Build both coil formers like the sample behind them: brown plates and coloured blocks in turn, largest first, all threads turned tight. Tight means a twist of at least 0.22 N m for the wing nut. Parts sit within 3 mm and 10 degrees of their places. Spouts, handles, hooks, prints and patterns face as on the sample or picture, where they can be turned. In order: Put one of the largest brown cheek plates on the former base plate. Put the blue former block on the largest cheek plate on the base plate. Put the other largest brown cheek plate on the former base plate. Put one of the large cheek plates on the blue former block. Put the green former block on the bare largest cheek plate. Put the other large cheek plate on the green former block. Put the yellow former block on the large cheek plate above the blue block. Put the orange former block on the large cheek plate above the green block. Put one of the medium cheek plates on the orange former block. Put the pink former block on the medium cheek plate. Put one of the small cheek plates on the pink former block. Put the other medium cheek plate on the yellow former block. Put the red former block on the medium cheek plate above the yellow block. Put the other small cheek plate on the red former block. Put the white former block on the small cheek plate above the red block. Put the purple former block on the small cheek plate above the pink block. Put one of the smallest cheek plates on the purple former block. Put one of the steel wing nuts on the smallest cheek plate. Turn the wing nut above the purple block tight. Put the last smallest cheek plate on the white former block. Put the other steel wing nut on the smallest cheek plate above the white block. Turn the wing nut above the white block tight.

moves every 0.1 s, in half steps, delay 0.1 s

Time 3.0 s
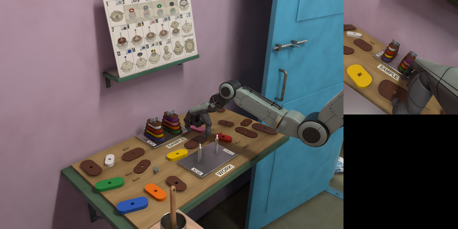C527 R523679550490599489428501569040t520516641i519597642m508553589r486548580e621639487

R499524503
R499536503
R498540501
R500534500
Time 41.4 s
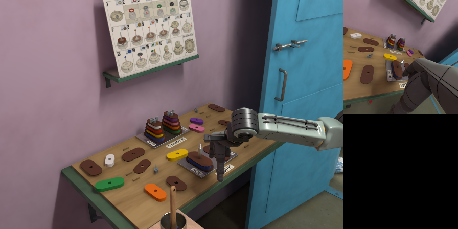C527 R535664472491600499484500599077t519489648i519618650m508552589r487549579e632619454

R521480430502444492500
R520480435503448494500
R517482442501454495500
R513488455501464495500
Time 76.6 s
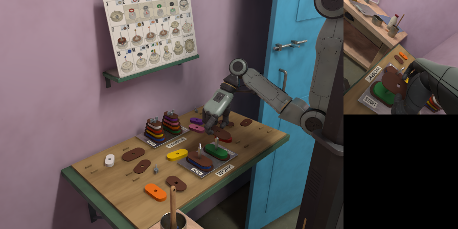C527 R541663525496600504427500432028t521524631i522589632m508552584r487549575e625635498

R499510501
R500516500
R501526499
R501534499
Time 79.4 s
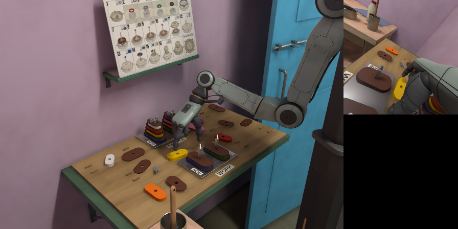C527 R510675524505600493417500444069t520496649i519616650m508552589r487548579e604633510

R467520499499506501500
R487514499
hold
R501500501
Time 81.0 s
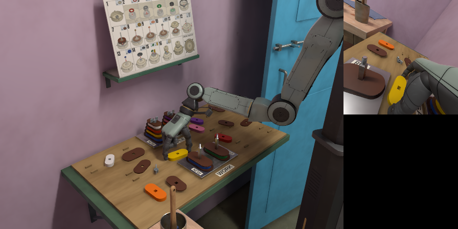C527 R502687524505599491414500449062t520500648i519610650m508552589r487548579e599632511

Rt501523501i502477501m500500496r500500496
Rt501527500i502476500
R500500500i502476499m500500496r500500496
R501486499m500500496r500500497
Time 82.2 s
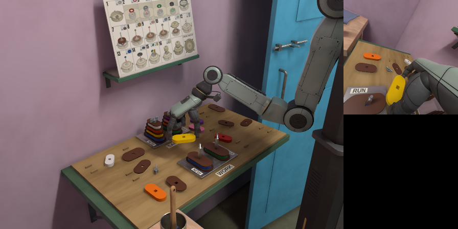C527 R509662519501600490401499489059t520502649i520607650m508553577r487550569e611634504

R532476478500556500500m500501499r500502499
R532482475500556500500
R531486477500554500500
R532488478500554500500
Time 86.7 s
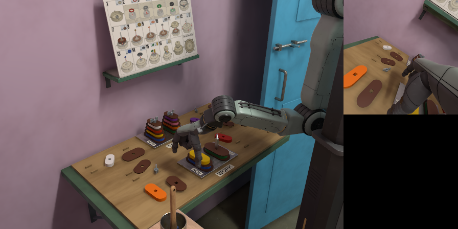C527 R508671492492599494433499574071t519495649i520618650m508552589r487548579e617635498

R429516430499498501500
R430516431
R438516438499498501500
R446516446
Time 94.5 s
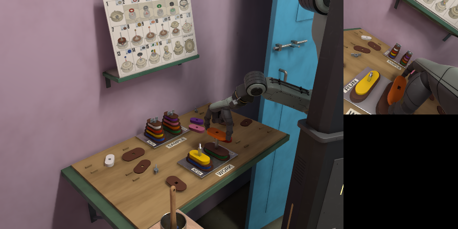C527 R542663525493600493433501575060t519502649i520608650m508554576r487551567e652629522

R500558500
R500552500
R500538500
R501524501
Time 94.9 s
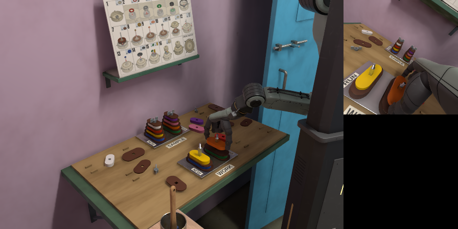C527 R542674525493600493433501575060t519502649i520608650m508554576r487551567e654628522

R501514501t500519500i501481500
Rt500507500i500494500
Rt500499500i500501500
R500498500
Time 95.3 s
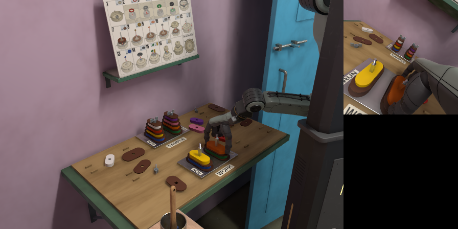C527 R543678525493599493433501575060t519502649i519609650m508554576r487551567e655628522

R500496500t500499500
Ri500500501
Rt500498500i500502500
Rt500494500i500507500m500499504r500499504
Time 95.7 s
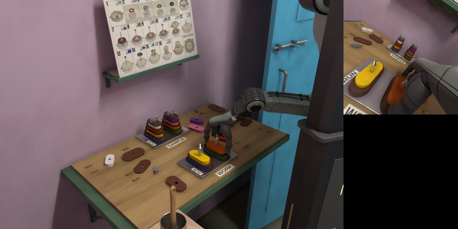C527 R543678525493599493433501574064t519500648i519611650m508554576r487551567e655628522

Rt500494500m500499507r500497507
Rt500497500m500500507r500497508
R500496500t500504500i500498500m500499510r500499509
R500480500t500508500i500493500
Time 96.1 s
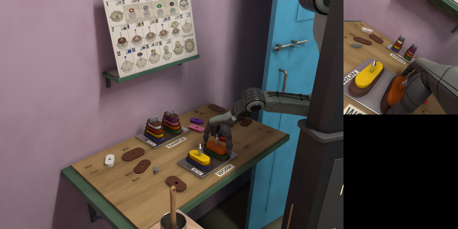C527 R543678525493599493433501575072t519494648i519618650m508553583r487548575e655628522

R502462504500502500500t500510500i500490500
R502440518500508500500t500510500i500490500
R504426537500516500500t500510499i500490498
R507436559499526501500t500510494i500490492
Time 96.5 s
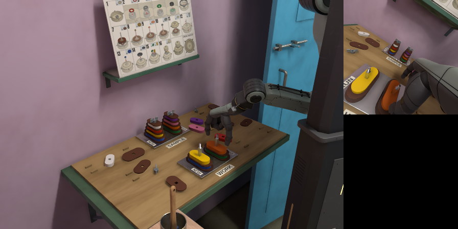C527 R543667528492599493437501577054t519506648i519606650m508552589r487549579e654628521

R511454579499534501500t501511487i501490487
R512474589501538501500t501509486i500495492
R511488590501538501500t501505490i501496492
R511500590500538500500t501504494i501498494
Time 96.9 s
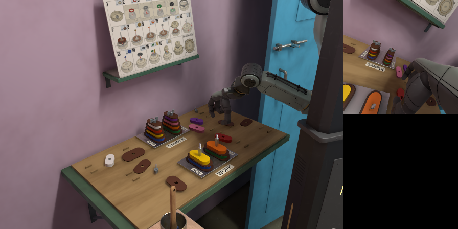C527 R545658545489599494458501591034t520520635i520594639m508552589r487549579e650630514

R512508589501540499500t500500499i501499497
R511514590503540500500
R511518590501538501500i500500501
R512522592503538500500
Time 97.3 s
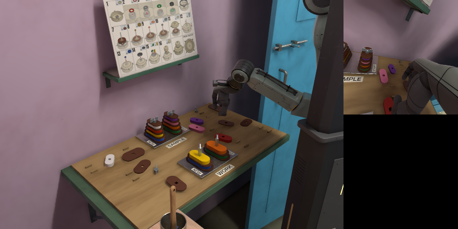C527 R548660565487599497486502599033t521520633i521593635m508552589r487549579e640632508

R512524592503540500500
R511526590504540501500
R511528590504540501500
R511528590503540500500
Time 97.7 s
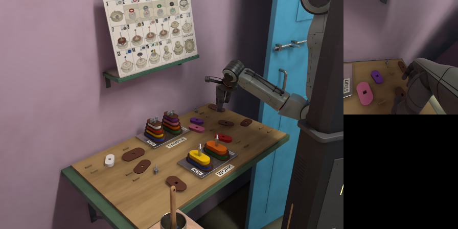C527 R550665585486599501516501599033t521520633i521592635m508552589r487549579e629634509

R511528590501538501500
R511528590503538500500
R511528590503540500500
R510528589503540500500
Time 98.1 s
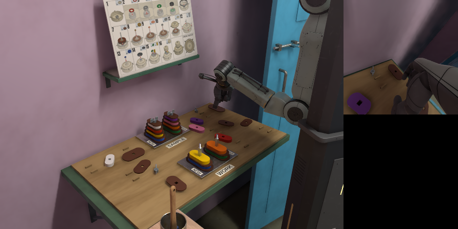C527 R553672605486599506543501590033t521520633i521592635m508552589r487549579e617635517

R511530587503538500500
R511528582503534500500
R509526572503532500500
R506524555503524500500
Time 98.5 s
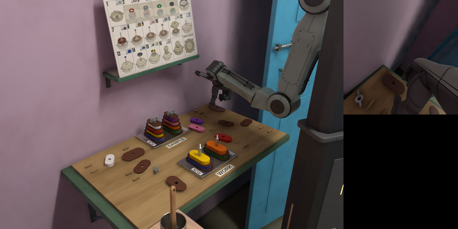C527 R555678623488599510566501575033t521520633i521592635m508552589r487549579e605634529

R502520535503516500500
R503510517
R502502504
R500500500500500500500
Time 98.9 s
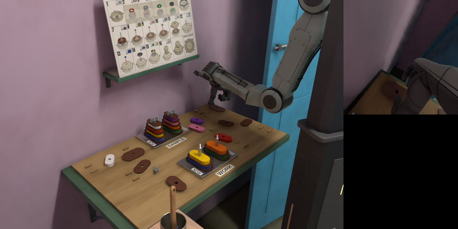C527 R556681630489599512574500568033t521520633i521592635m508552589r487549579e600632535

hold
R500502500
R499512499
R499524499
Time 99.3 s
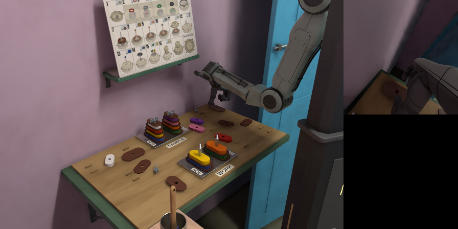C527 R556682630489599512574500568033t521520633i521592635m508552589r487549579e600632536

R499530499
R499530499
R500524500501498501500
R501516499t501502496i500499497
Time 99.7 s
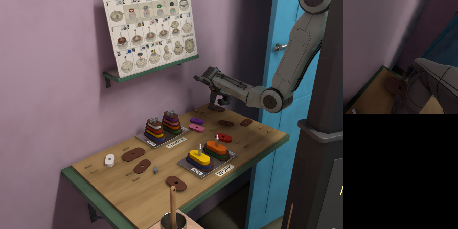C527 R556688630489599512573500568033t521520633i521592635m508552589r487549579e600632535

R501512499500500500500t502505496i501495496
R499508501t501505496
R499500501i501496498
R500496500t499500502i500499500
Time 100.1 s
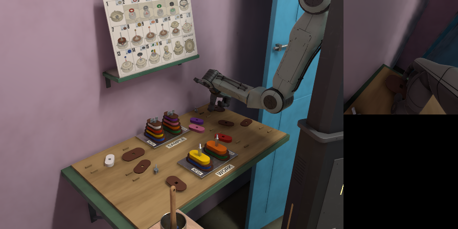C527 R556690630489599512573500568027t522524629i522589631m508552589r487549579e600632535

R500496500t500505501i501494499m500500497r500500497
Rt500511499i501489497m500499496
Rt501512498i502489497r500500496
Rt502514494i502488495m500500496r500500497
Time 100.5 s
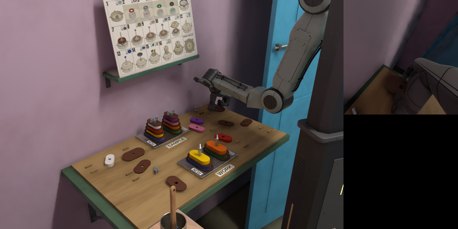C527 R556689630489599512573500568025t521525631i522587630m508552586r487549577e600632535

R500498500m500500496r500500497
R501484499m500500496r500500497
R500462494500496500500i501490497m500500496r500500497
R497440480500482500500i501490498m500500496r500501497
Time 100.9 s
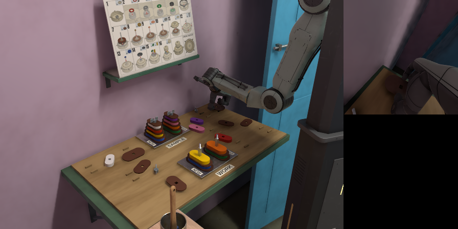C527 R556687630488599512573500568025t522524630i523585629m508551582r487549573e601632535

R496426463500468500500
R494428448500456500500m500501497r500501497
R493438438500446500500
R493448435500442500500
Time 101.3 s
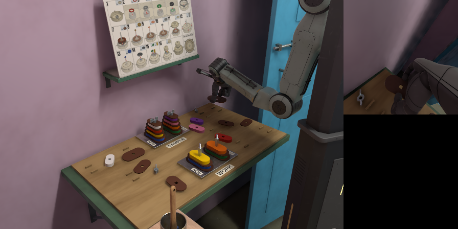C527 R554672620486599509552500585025t522524630i522586630m508552577r487550570e607634528

R491458434500440500500m500502499r500501498
R491464434497440500500
R491468434497442500500
R491470434499442501500
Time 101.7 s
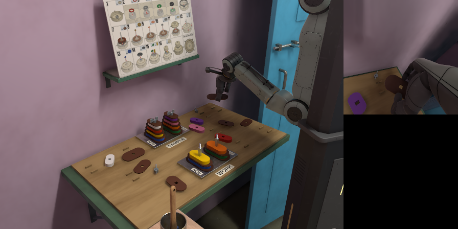C527 R553662606484599501510500600026t522524630i522586630m508554576r487551567e618635516

R491472434499442501500
R491472434499440501500
R488472434499440501500
R488474434500442500500
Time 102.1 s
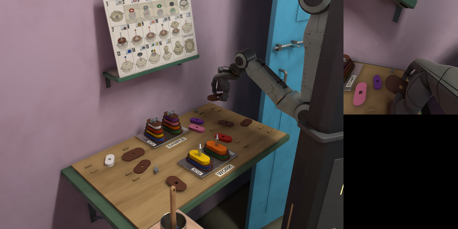C527 R551656591485599494466500594027t522524630i522586630m508554576r487551567e625635508

R490476435500442500500
R490476435497442500500
R490478432497442500500
R488480434497440500500
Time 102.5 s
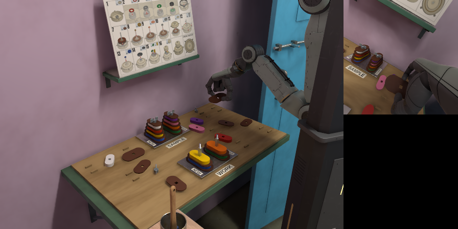C527 R549650576490599489429500570027t522524630i522586630m508554576r487551567e627634504

R488480434497440500500
R488482434497442500500
R490484432497442500500
R490486432497440500500
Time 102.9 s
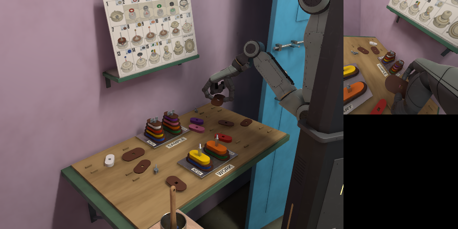C527 R547646561496599486406501533027t522524630i522586630m508554576r487551567e626634506

R490490432497440500500
R487494432497442500500
R487498432497442500500
R488504431497442500500
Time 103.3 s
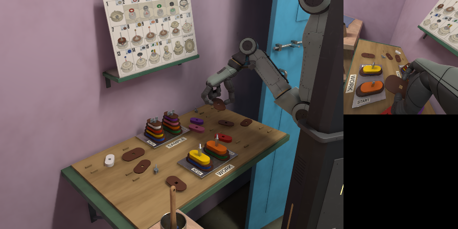C527 R545644546502599486401501489027t522524630i522586630m508554576r487551567e623635510

R490512432499442499500
R490526432499442499500
R490540435497444500500
R491556448497456500500
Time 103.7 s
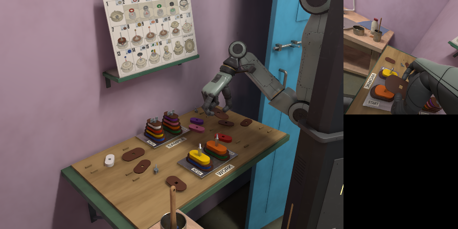C527 R543649531509599489415502447027t522524630i522586630m508554576r487551567e621635514

R493564463497470500500t502515493i501490498r500501500
R498558479497484500500
R500544492499494501500
R499524499
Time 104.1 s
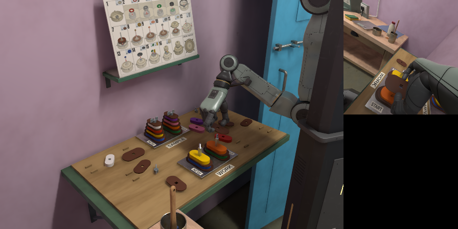C527 R542661524512599490427501431027t523525629i522587631m508554576r487552567e622635514

R500506500500500500500
hold
hold
R500510500501500493500
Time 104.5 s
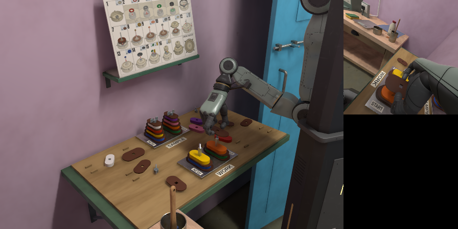C527 R542663524512599490428501431027t523525629i522588631m508554576r487552567e623635513

R500518500504500487500
R497520500504500490500
R497520500
R500524500
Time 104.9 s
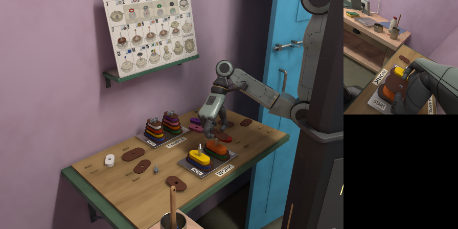C527 R542667524518598492428508431027t523525629i522588631m508554576r487552567e622635514

R503532500
R501546501
R500554500t501513495i502488497
R499542499
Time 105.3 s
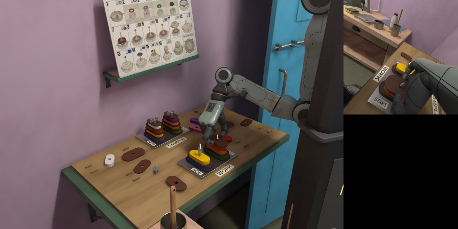C527 R542675524518598492428507431027t523525629i522588631m508554576r487552567e623635513

R500524500
R500510500
R500504500t500510497i501491498
Rt500503499i500497499
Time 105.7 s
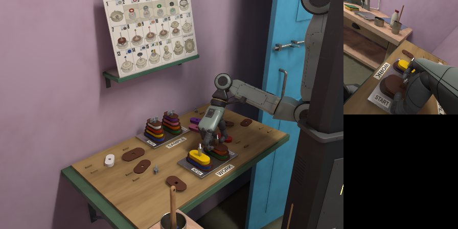C527 R542680524518598492428507431027t523525629i522588631m508554576r487552567e624635513

R499500499t500499500i500499500
Ri500501500
R500498500t500499500
Rt500499500i500501500
Rt498496503i499503502
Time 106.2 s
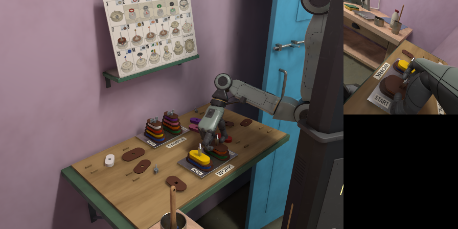C527 R542680524518598492428508431029t523524629i522589631m508554576r487552567e625635513

Rt498496504i499504504
R500498500t499498501i499502501m500499505r500498504
R500482500t498497505i499503505m500500507r500497507
R499464501500502500500t497494511i498505510m500500507r500497509
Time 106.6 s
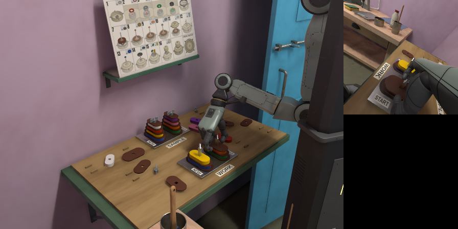C527 R542680524518598492428507431034t522520632i521593634m508554577r487551568e625635513

R497458509500506500500t498492515i499509515m500500507r500499507
R494460521499514501500t500492511i500505510m500499506r500500505
R490472543499530501500t501490506i500508505m500499505r500500503
R483486561500546503500t503491502i500509502
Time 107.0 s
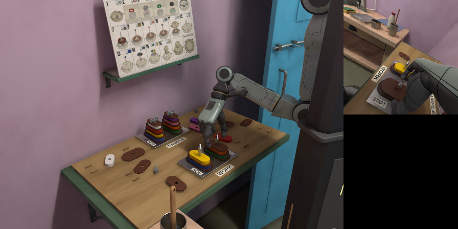C527 R542672525517598491425507434045t519513645i519601647m508554586r487549577e623635513

R481496573502554504500r500500501
R481504576503558503500t501495500
R480508577504558504500t497498500
R478510578504558504500t497499500
